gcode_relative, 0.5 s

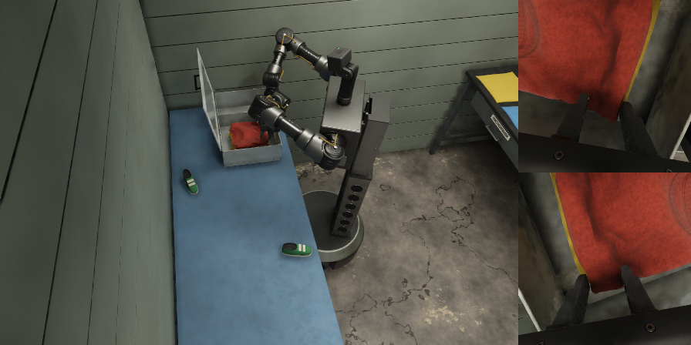R 473 -195 127, 22 14 -96, 90 35 26, 40. L 425 -73 128, 26 4 -96, -90 -35 -26, 40. Base. Camera 138 1395 1772, 13 -59 -80, -98 -22 0

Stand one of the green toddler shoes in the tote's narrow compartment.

T1 G91 G1 X-1.5 Y-2.0 Z25.6 A-0.6 B1.7 C0.5 S40.2
T2 G91 G1 X-1.3 Y0.3 Z25.8 A-0.4 B1.8 C0.0 S39.8
